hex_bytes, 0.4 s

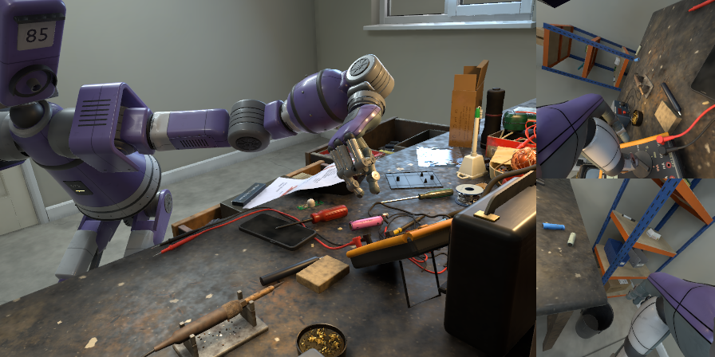R -615 316 606, 0 100 0, -16 0 -99, 96, tips 15 -12 123, 21 106 124, 4 106 125, -13 107 122. L 133 292 649, 24 80 -55, 78 18 60, 11, tips 15 -28 125, 15 -64 126, 6 -44 74, -10 -40 66. Camera 421, -3 37 93, 100 9 0

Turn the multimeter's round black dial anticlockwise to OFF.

8008008008008008000008008008008008008008008008008008008007D47EE8BA8516778FFE1F800800800800800800800800800800800800
